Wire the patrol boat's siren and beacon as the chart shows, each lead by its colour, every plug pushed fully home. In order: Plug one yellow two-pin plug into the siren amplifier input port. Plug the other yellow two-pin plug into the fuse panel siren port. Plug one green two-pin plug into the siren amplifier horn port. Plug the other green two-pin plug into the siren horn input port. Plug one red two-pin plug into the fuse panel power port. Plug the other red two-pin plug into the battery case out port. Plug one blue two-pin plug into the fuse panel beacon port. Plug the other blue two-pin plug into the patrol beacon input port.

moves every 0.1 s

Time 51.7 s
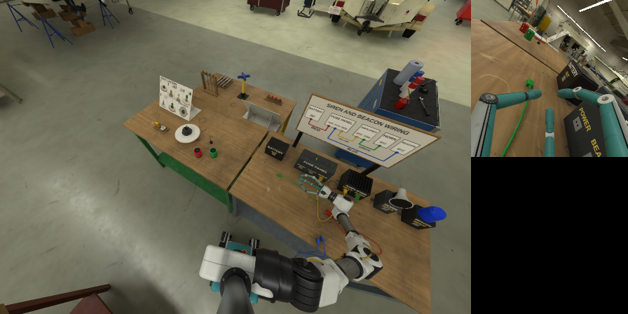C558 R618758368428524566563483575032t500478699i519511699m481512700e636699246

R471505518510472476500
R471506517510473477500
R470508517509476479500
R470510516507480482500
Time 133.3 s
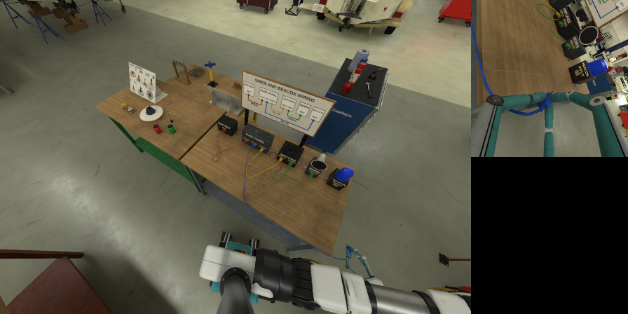C557 R660750257501547588587456522009t500487699i507503697m489506699e640626218

B484456499
B486460499
B487464500
B488469500
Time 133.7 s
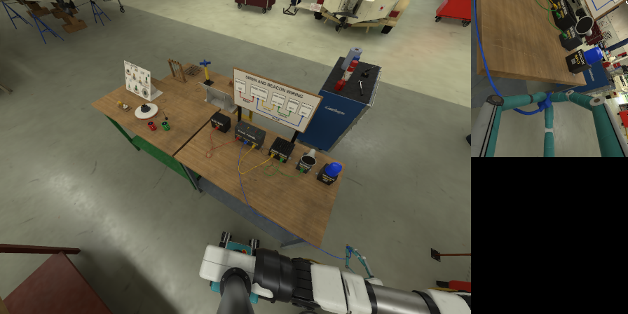C557 R659750257501547588587456522009t500487699i507503697m489506699e641626218

B490474500
B493479500
R498498501500500499500 B494484500
B496489500
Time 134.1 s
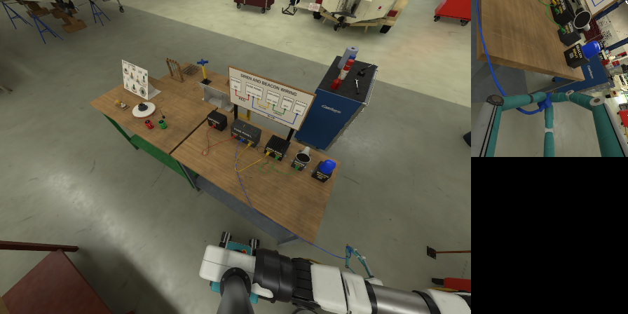C557 R659750257501547588587456522009t500487699i507503697m489505699e641626217

B498494500
hold
hold
hold
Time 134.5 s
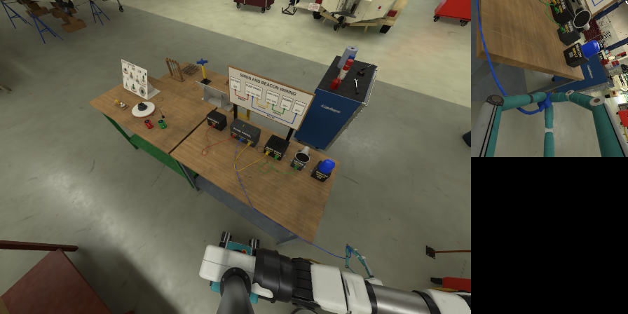C557 R659749257502547588587456522009t500487699i507503697m489505699e643626217

hold
hold
hold
hold
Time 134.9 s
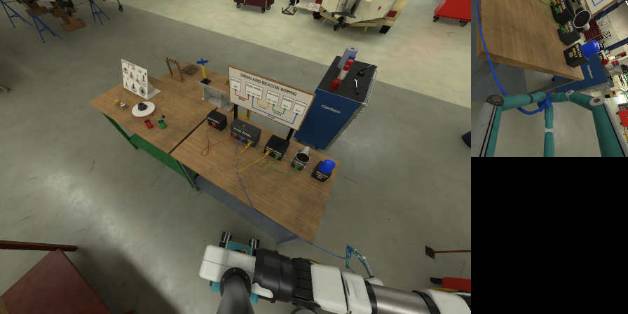C557 R660750257502547588587456522009t500487699i507503697m489505699e643626217

Rt499516494i496493497
hold
hold
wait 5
Rt499516494i495495498m515484492
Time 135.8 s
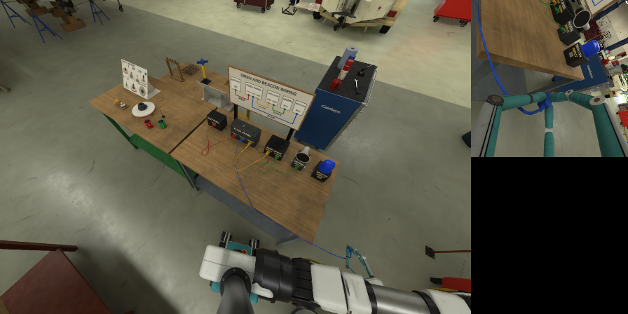C557 R660750257502547588587456522009t500487699i507502697m489506699e643626217

hold
hold
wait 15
Rt499516494i495496498m516484492
hold
